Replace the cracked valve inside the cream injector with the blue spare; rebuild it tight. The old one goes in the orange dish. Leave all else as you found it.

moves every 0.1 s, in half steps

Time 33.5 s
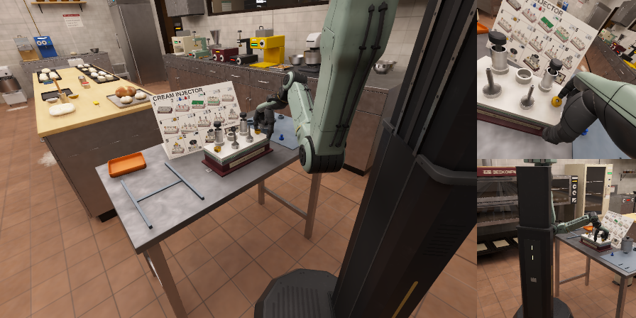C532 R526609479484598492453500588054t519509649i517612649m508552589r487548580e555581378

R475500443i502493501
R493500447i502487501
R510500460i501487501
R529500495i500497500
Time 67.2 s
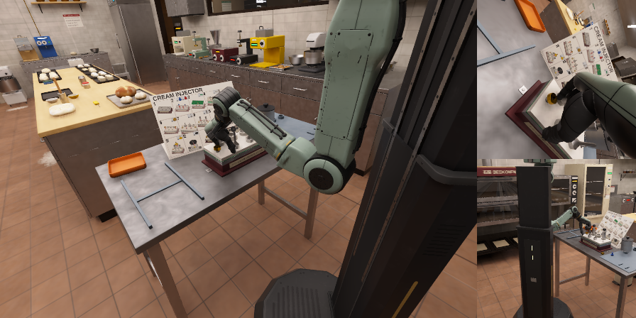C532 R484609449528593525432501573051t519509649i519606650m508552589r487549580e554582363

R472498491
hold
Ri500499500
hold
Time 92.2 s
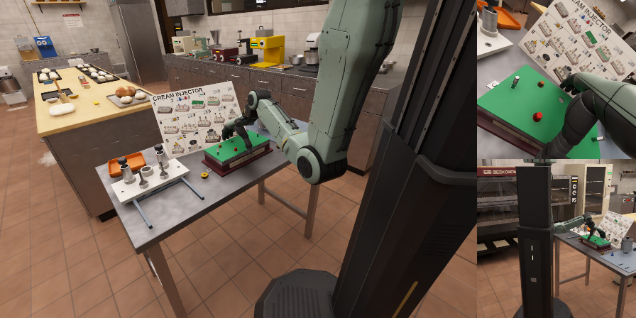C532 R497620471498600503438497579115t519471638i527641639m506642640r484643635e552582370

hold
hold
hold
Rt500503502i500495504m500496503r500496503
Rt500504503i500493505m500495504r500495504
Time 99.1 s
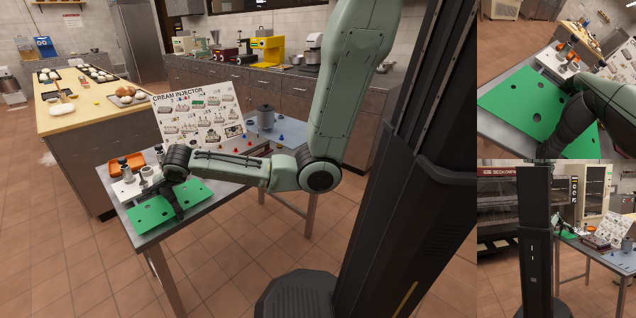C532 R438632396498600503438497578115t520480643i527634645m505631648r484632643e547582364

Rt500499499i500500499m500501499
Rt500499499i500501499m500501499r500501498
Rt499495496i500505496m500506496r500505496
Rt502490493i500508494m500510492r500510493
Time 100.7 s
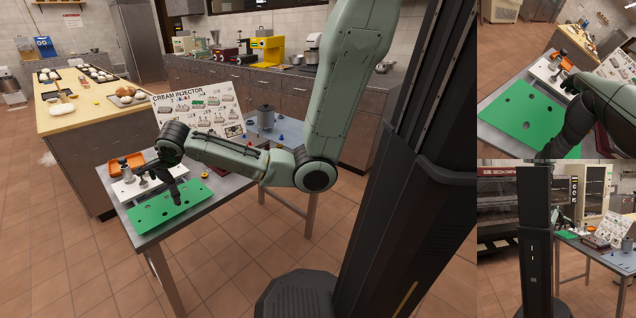C532 R438616396498600503438497578115t520470638i527641639m505641640r484643635e544581364

hold
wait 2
Rt500501500i501499500
Rt500504503i502496504m500498502r500489504
Rt500509506i503490507m501493505r500450503
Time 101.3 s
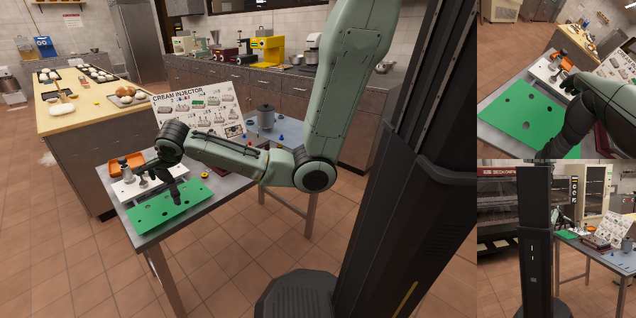C532 R438616396498600503438497578115t520473639i528639641m505640641r484635638e544581364

Rt498513508i503486509m502488508r501415475
Rt502512507i502488506m503487508r502424447
Rt504508504r501460450
Rt501504502r502490470
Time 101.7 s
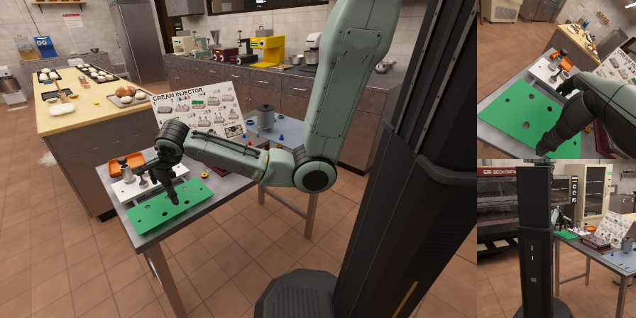C532 R438616396498600503438497578115t522486647i531625649m508627650r486549588e544581364

hold
Rr501500494
Rt499504501i500499501m500499500
R508498509t499508501i500493501m500496500
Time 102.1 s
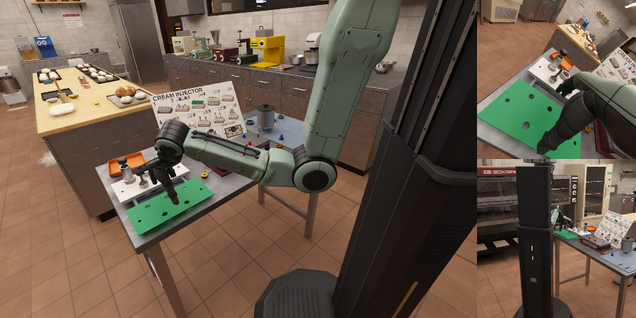C532 R438616396498600503438497578115t520489648i531625649m508626650r487548580e544581364

R519494526t499511501i500489501m500492500
R532492544t500511500i500488500m500490500
R541490557t500511500i500490500m500490500
R550488568t500511500i500490500m500490500
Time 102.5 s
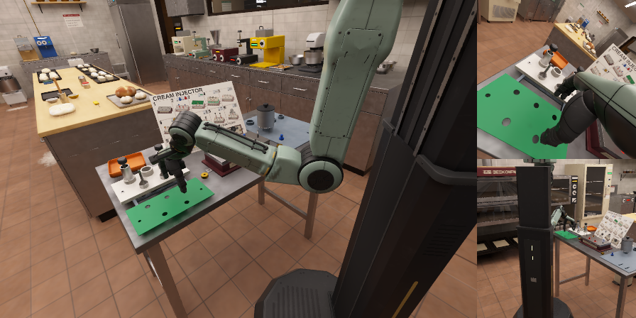C532 R446614407498600502438497578089t520503649i531609650m508614650r487548580e548582364

R555486577t500511500i500490500m500489500
R557484580499500498500t500511500i500489500m500489500
R560484581t500511500i500489500m500489500
R561486583t500510500i500489500m500489500
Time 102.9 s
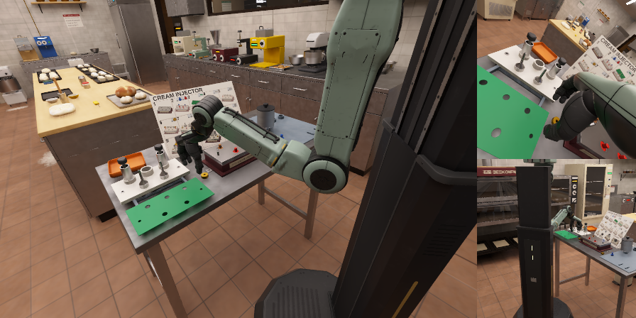C532 R459611425499600501437498578061t520517649i531595650m508600650r487548580e553582364

R558486582t500509500i500489500m500489500
R558486582499502498500t500509500i500489500m500489500
R556484583t500509500i500489500m500489500
R554484584t500509500i500495500m500489500
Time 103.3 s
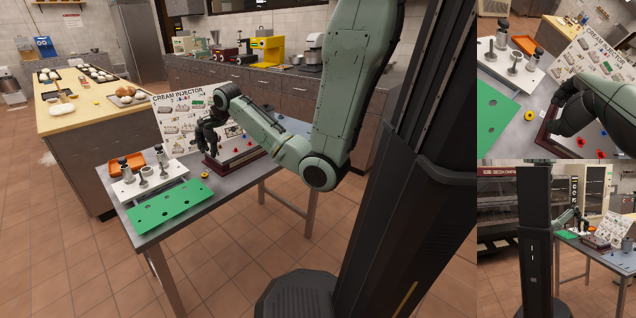C532 R472607443499600500438499578036t520528649i531581650m508585650r487548580e552582365

R551486586t500508500i500495500m500495500
R542486587t500503500m500495500
R530488582501500497500t500499500i500499500m500499500
R512492569t500504499i500497499m500496499r500500499
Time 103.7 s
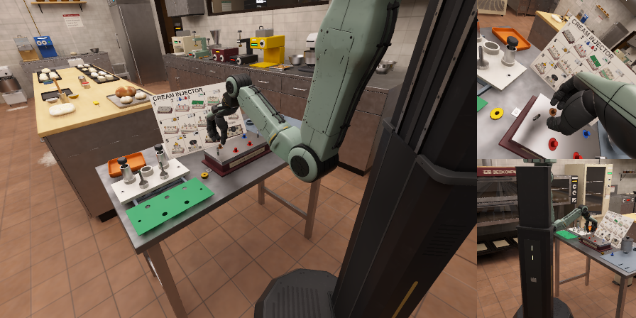C532 R480605461500600500438500578028t520532649i531579650m508580650r487548580e547581373

R496496553t500502500i500499500m500498500r499500500
R491498533t500503500i500498500m500499500
Rt500506498i500497499m500497499r500500498
R500498500t500499500i500501500m500499500r501500500
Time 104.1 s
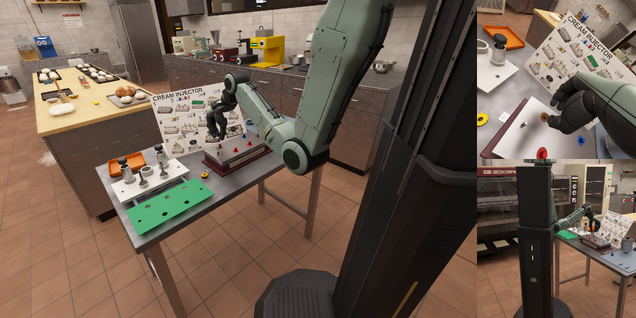C532 R479604467500600500438500578019t520538648i531575649m508577649r486548579e544580380

Rm500500501r500500501
Ri500502501m500501501
R500514500m500501500
R499532498500502500500
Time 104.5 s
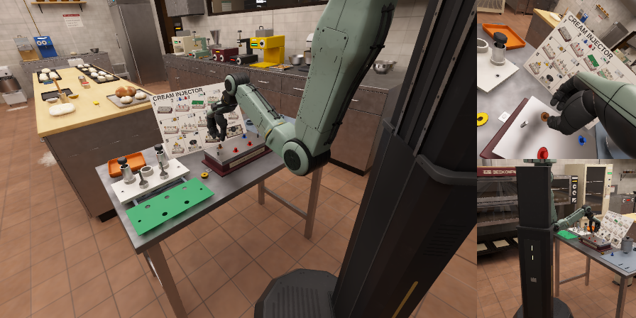C532 R479606467500600500438500578024t520534649i531578650m508578650r486548580e544580379

R501542497
R501540497
R500530500
R500522500
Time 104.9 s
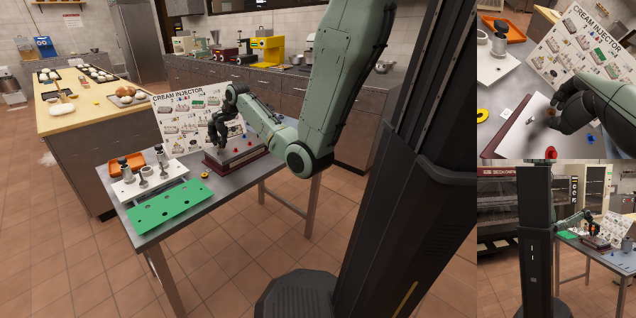C532 R479614467500600500438500579024t520534649i531577650m508578650r486548580e546581377

R500514500
hold
hold
Rt500502500i500497500m500498500
Rt500505500i500494500m500495500
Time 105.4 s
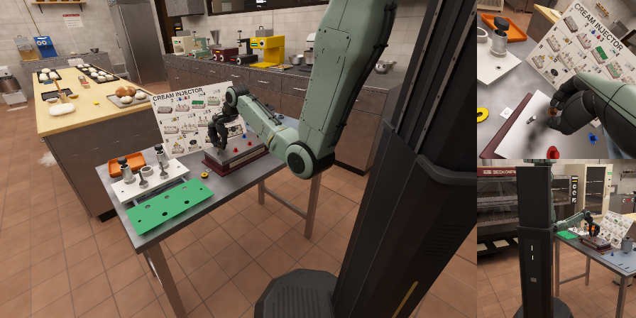C532 R479615467500600500438500579024t520534649i531577650m508578650r486548580e546581376

hold
Rt500505500i500494500m500495500
Rt500504500i500494500m500495500
Rt500504500i500494500m500495500
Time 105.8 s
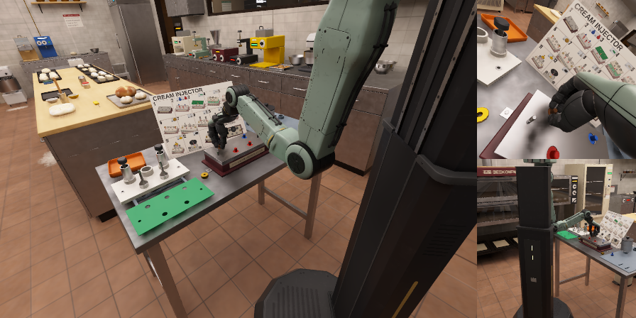C532 R479615467500600500438500579011t520540649i531569650m508571650r486548580e546581376

Rt500504500i500493500m500495500
Rt500504500m500495500
Rt500505500i500496499m500498500
Rt500503499m500499499r500500499
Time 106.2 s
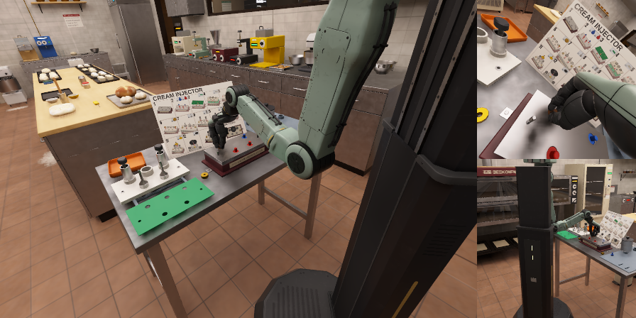C532 R479615467500600500438500579003t520543649i531564651m508567651r486548580e546581376

Rt500506498i499496498m500497498r500500497
Rt501507497i499496498m499496497r500500496
Rt501508498i499495499m499495498r500500496
Rr500500496
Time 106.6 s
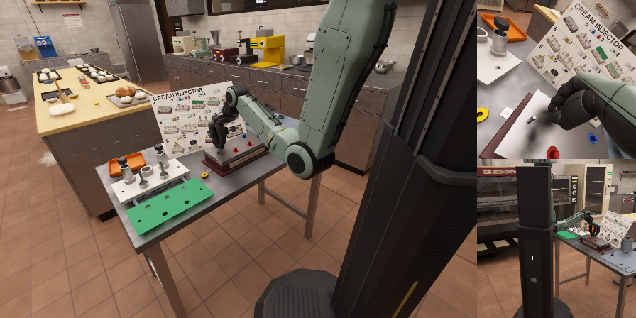C532 R479615467500600500438500579000t520545648i531562650m508567649r486548576e546581376

Rr500500497
R500494500r500501497
R500488500r500501497
R500484500
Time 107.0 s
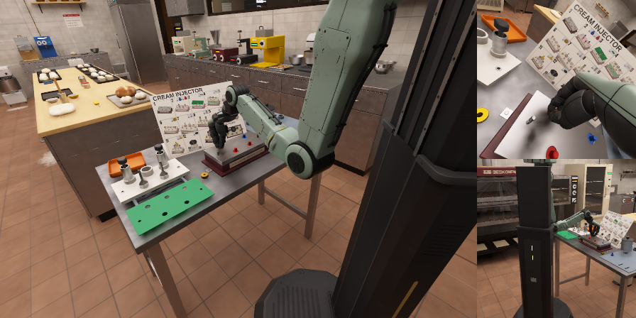C532 R479614467500600500438500579000t520545649i531561650m508567650r486549572e546581376

R500482500r500501497
R500476500
R498470504
R488464516r500501498
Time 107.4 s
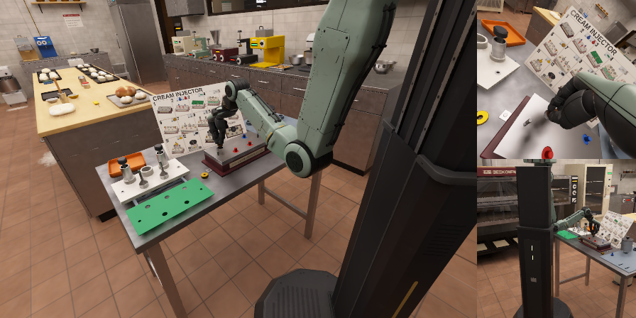C532 R479609467500600500438500579000t520545649i531561650m508566650r486550569e545580378

R476466527
R458480540
R439494543500498500500
R418500530502496503500
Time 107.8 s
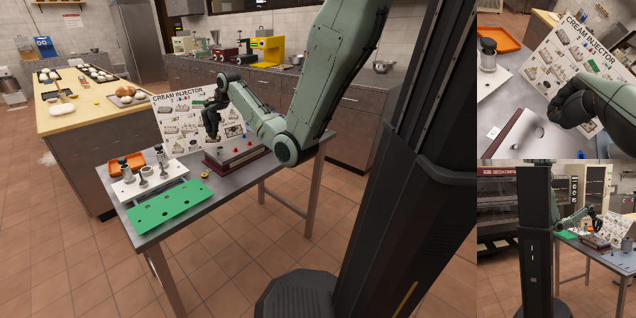C532 R470604475500600500438500578000t520545649i531561650m508566650r486551568e538577388

R403502511505494504500
R396502494505492504500
R395502486505490504500
R397502480506490506500
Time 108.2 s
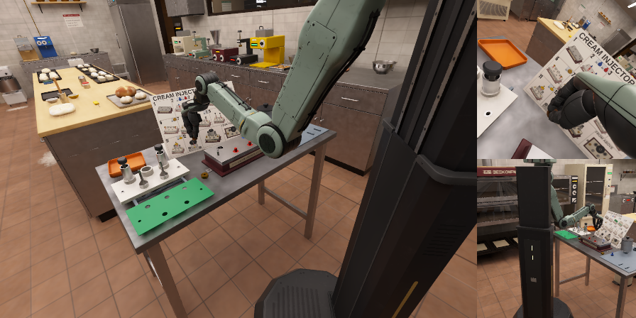C532 R448605476498600502433497575000t520545649i531561650m508566650r486551567e527573393

R397502476506492506500
R397504476506492506500
R397504476504490507500
R398504475504490507500
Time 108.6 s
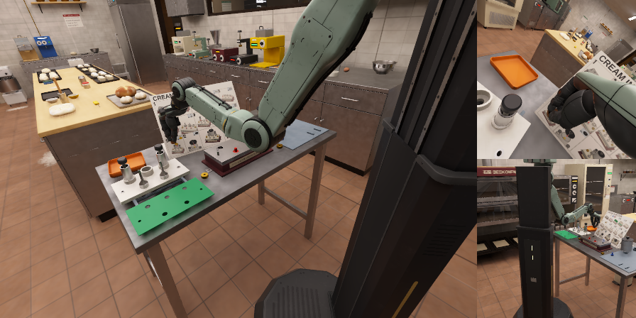C532 R425606471494600505429492570000t520545649i531561650m508566650r486551567e517569396

R398504475506492506500
R398504475506492506500
R397502476504490507500
R398506475504490507500
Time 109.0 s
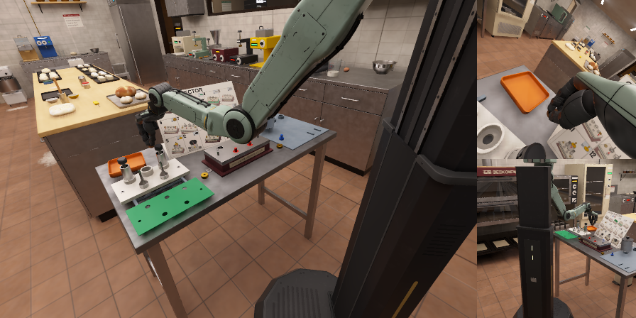C532 R402606467491599508424488564000t520545649i531561650m508566650r486551567e504561398

R404514476506492506500
R422530480506494506500
R441544485503494505500
R465554490
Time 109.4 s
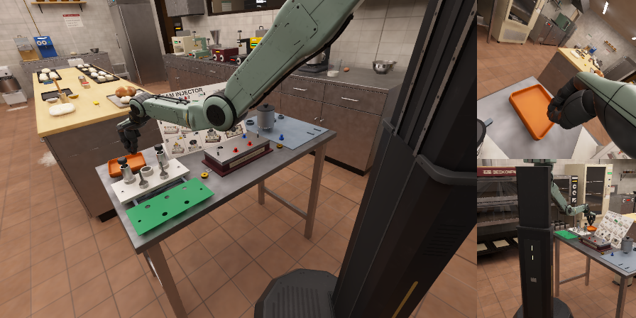C532 R385613463488599510421484560000t520545649i531561650m508566650r486551567e492552399

R482556496502498503500
R494554497
R499544498
R501532497
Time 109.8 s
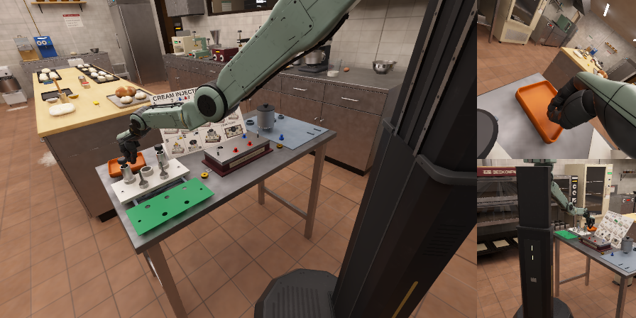C532 R382624462487599510421483559000t520545649i531561650m508566650r486551567e487547401

R502522499
R500512500
hold
Rt500507498r500501500
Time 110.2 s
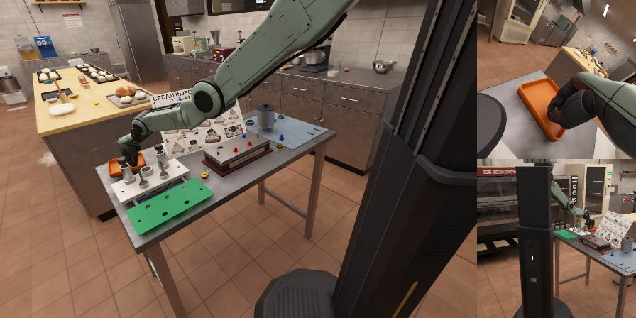C532 R382627462486598510421483559000t520545649i531561650m508566650r486551567e486545402

hold
Rt500506498i499498499m500496498
Rt500502499i499499499m500498499
Rt501500500i500501500m500501500r500499500
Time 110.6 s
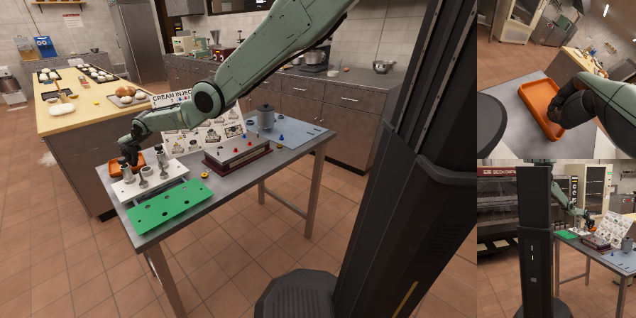C532 R382627462486598510421483559000t519545648i531561650m508567650r486552567e486545402

Rt500499500
Ri500501500m500501500
Rt500499500i500501500m500501500
Rt500497500i500503500m500502500
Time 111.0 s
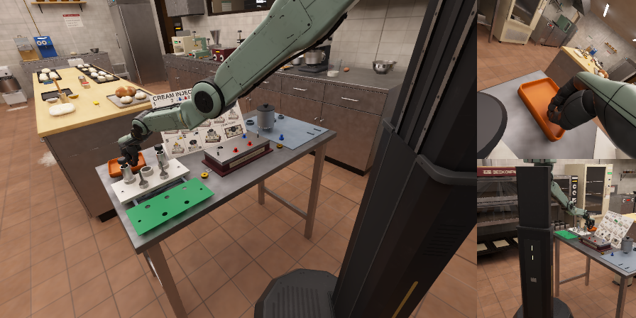C532 R382627462486598510421483559003t520544649i531563650m508569650r486551567e486545402

Rt500494500i500508500m500506500r500499502
Rt500491500i501516499m500511499r500499506
Rt500492500i499519499m501512499r500499506
Rt500496500i499515498m501510499r500499507
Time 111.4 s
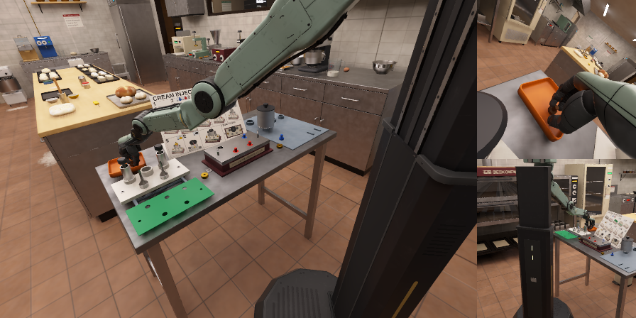C532 R382627462486598510421483559024t519536649i532578649m508579649r486550573e486545402

Ri499506500m501503500r500499506
Ri500497501m500497501r500499505
Ri500494502m500495501
Rm500496500
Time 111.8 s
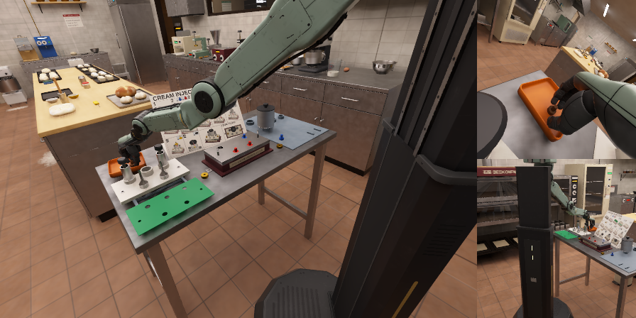C532 R382627462486598510421483559027t520534649i531581650m508580650r486548579e486545402

Ri500497500r500500501
Rm500499500
R500486500
R500470500
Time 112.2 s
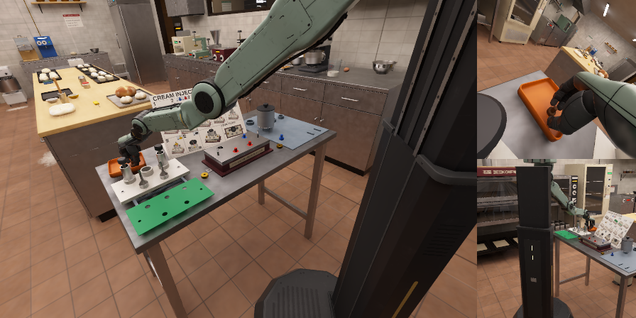C532 R382626462486598510421483559025t520534649i531578650m508578650r486548580e487546402

R502454499
R504444500
R514438504
R526434509499502498500
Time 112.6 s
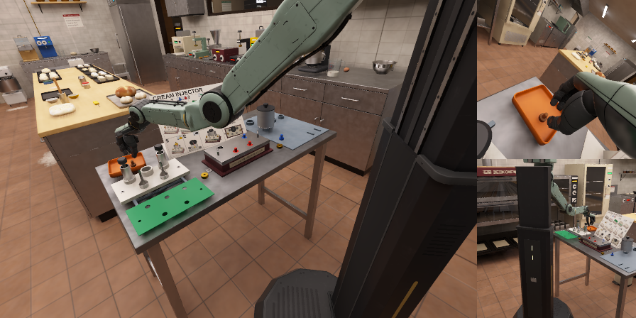C532 R383616462486598511421482559025t520534649i531578650m508578650r486548580e492552399

R544442512
R567456517497502499500
R586472523496504498500
R597486526498504497500
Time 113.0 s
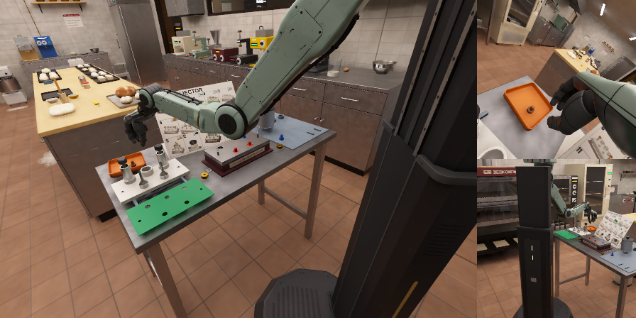C532 R397603466487599510423484561025t520534649i531578650m508578650r486548580e502560398

R602498525498504497500
R603502527498506497500
R604502529495506496500
R604502529495504496500
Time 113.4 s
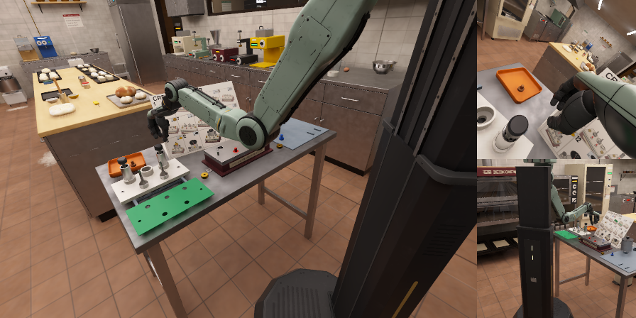C532 R420603471488599509425486564025t520534649i531578650m508578650r486548580e516569396

R604502529498504497500
R605504528498506497500
R604504526497506495500
R603502527497504495500
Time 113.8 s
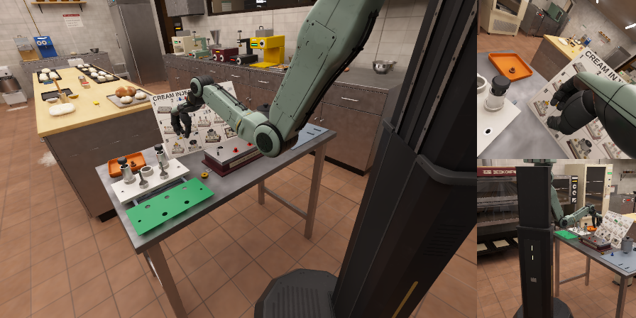C532 R443603476491599507427488567025t520534649i531578650m508578650r486548580e528574393

R604500529498504497500
R604502529498506497500
R603502527495506496500
R603502527
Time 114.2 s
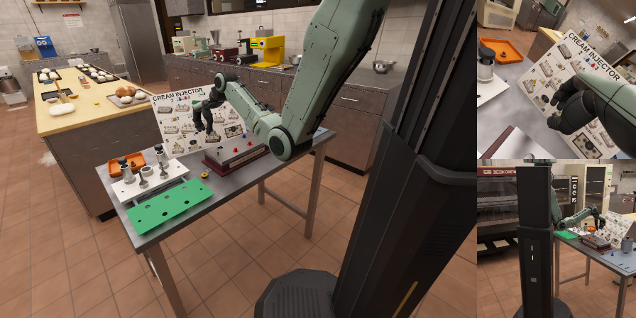C532 R465603482492600506429490570025t520534649i531578650m508578650r486548580e537576391

R604502529498504497500
R604502529497506495500
R603500527497506495500
R603502527498506497500
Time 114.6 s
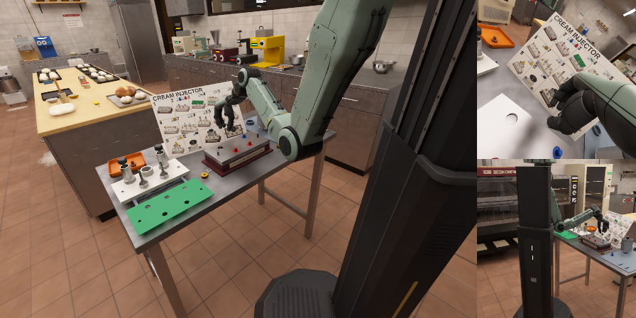C532 R488603488495600504431493572025t520534649i531578650m508578650r486548580e544577391

R604500526498504497500
R604500526498504497500
R603500527498506497500
R601500528498506497500
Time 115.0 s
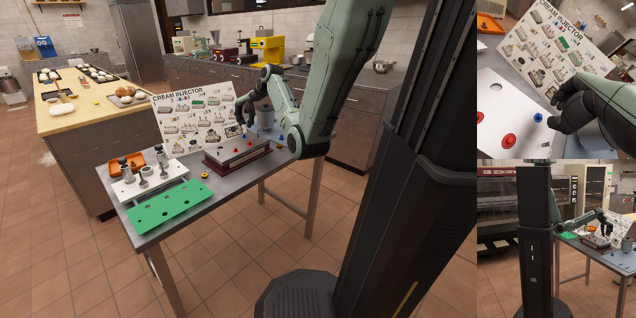C532 R511603493496600503434495575025t520534649i531578650m508578650r486548580e550577392

R600500526497504495500
R602500525497504495500
R602502525496504498500
R603502527496506498500
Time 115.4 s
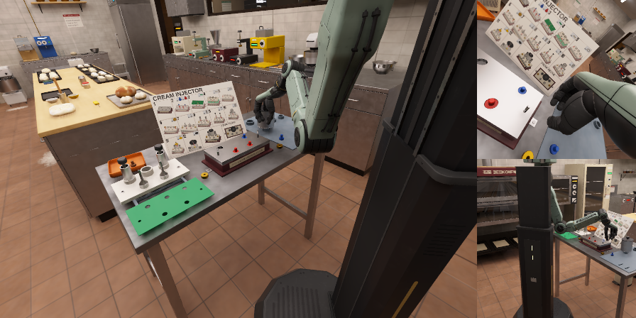C532 R534603499498600501436498577025t520534649i531578650m508578650r486548580e556576397

R597510526
R578528520498504497500
R555544512
R529548507501502497500
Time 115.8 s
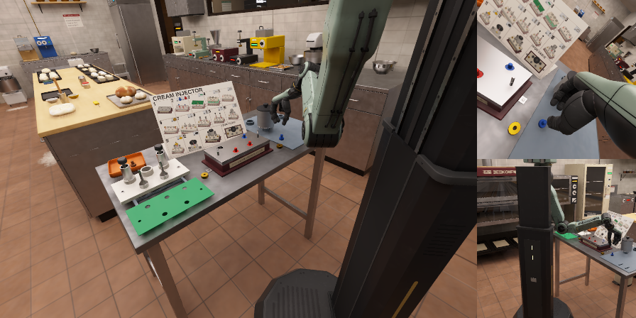C532 R552609503499600499438500578025t519534649i531578650m508578650r486548580e561574401

R510540501
R502522499
hold
hold
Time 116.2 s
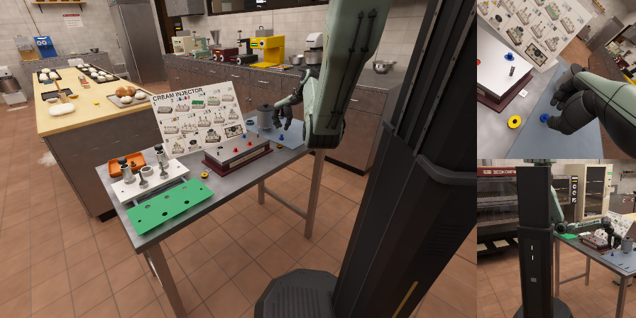C532 R553615503500600500438500579025t519534649i531578650m508578650r486548580e561575400

R498512501
R501526502
R501536502
R501536502
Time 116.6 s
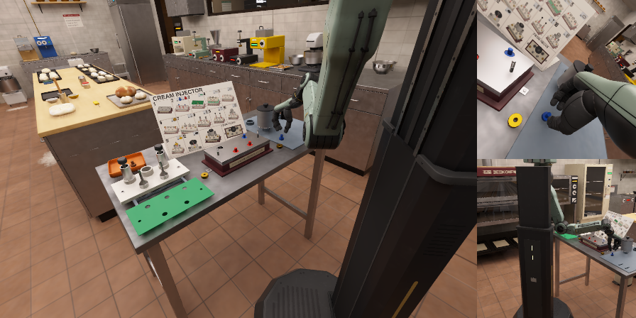C532 R554620504500600500438500579025t519534649i531578650m508578650r486548580e561575399

R500532500
R502526499
R501518497
R499510498
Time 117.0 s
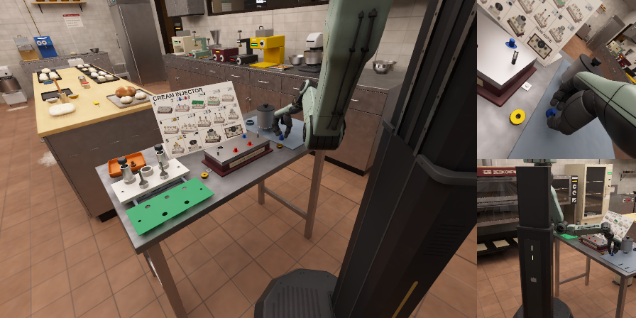C532 R554625504500600500438500579025t519534649i531578650m508578650r486548580e561575399

R500506500
hold
hold
hold
Rt500503500i500497500m500496500
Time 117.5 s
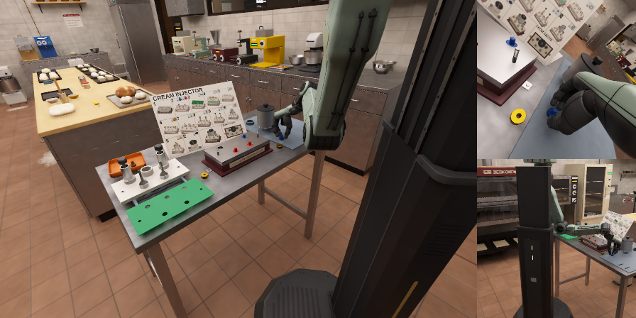C532 R554626504500600500438500579024t519534649i531578650m508578650r486548580e561575398

Rt500504500i500495500m500495500
Rt500504500i500495500m500495500
Rt500504500i500495500m500495500
Rt500504500i500495500m500495500
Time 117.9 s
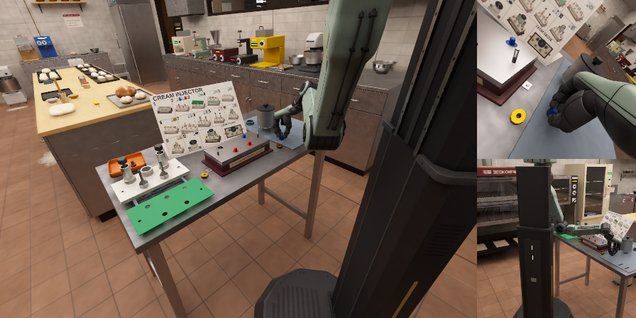C532 R554626504500600500438500579013t520539649i531571650m508571650r486548580e561575398

Rt500504500i500495500m500495500
Rt500504500i500494500m500494500
Rt500504500i500494500m500494500
Rt500502500i500494500m500495500
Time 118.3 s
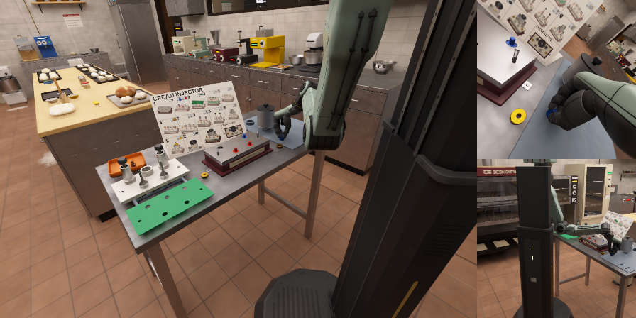C532 R554626504500600500438500579004t520543649i531565651m509565651r486548580e561575398

Rt500504499i499499499m500499499r500500499
Rt500508497i499498498m499498498r500500496
Ri499499498
Rt501509498i499495499m499495498r500500496
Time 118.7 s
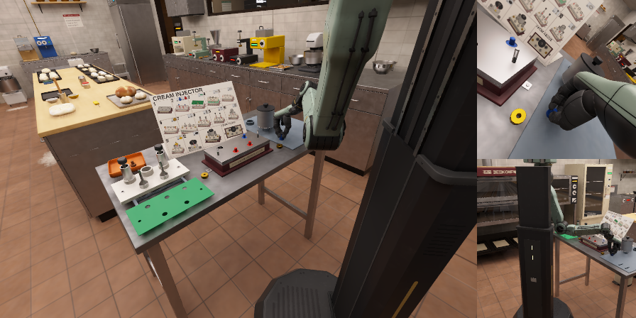C532 R554626504500600500438500579002t520545648i531566650m508565650r486549576e561575398

Rt501507498i499495499m500495498r500500497
R500496500r500500497
R500488500r500501497
R500478500r500501497
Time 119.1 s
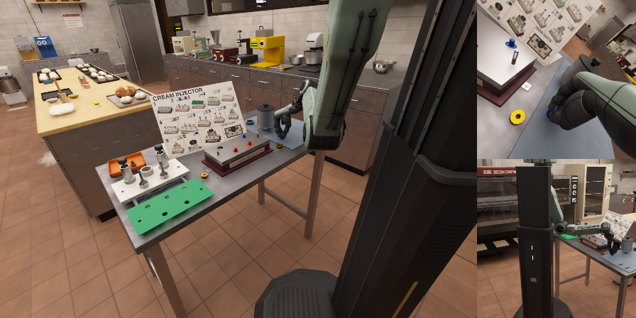C532 R554625504500600500439500579001t520545648i531565650m508564650r486549572e561575398

R500470500500498500500
R500460500r500501497
R500448500
R495436498
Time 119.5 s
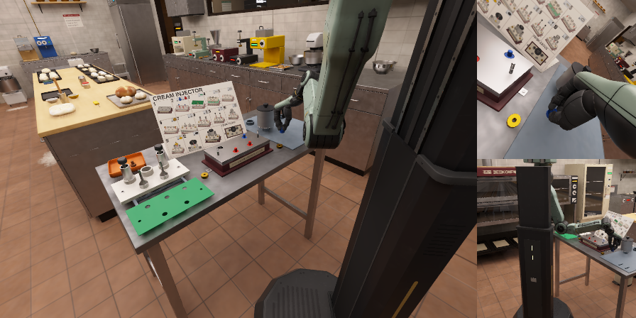C532 R554614504500600501438500578001t520545648i531565650m508564650r486550569e561575400

R487428493r500501498
R468430484
R442442471
R423464461
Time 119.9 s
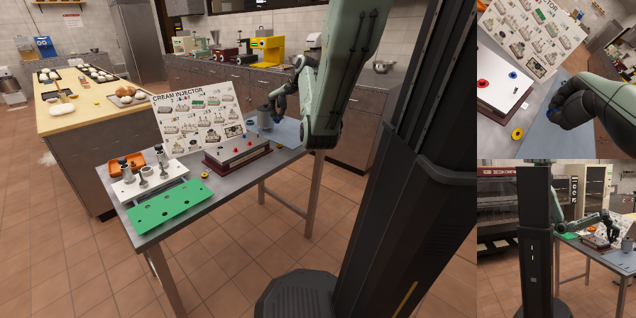C532 R547602500500600501438499578001t520545648i531565650m508564650r486551567e559575399

R413486455
R408498455
R407500454
R409500453
